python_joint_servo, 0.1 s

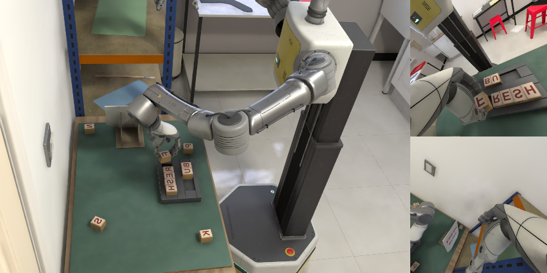R joints 113 45 -58 92 -96 103 -109, 536 3 567, 0 0 -100, 100 0 0, 104, tips 9 -10 133, 25 112 135, 7 113 135, -11 113 131. L joints 70 53 -76 96 114 -87 -106, 567 223 108, 9 3 -100, 93 36 9, 33, tips 14 -25 134, 26 -75 136, 7 -74 136, -11 -47 60. Torso joints 823. Base. Camera 665 1360 1223, -15 -73 -66, -99 11 10
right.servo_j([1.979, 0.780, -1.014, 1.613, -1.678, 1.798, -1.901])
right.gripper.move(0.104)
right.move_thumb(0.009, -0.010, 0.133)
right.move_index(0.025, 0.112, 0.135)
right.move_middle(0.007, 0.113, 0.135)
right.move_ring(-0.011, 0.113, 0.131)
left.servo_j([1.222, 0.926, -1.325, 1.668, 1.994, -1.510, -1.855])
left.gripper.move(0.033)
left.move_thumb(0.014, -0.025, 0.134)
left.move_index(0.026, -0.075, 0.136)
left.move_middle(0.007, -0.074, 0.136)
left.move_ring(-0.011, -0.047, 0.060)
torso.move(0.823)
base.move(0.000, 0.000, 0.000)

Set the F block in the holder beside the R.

right.servo_j([1.978, 0.780, -1.014, 1.615, -1.679, 1.797, -1.900])
left.servo_j([1.228, 0.891, -1.362, 1.709, 1.935, -1.572, -1.999])
left.gripper.move(0.018)
left.move_thumb(0.014, -0.040, 0.130)
left.move_index(0.024, -0.068, 0.134)
left.move_middle(0.006, -0.066, 0.133)
left.move_ring(-0.011, -0.046, 0.060)
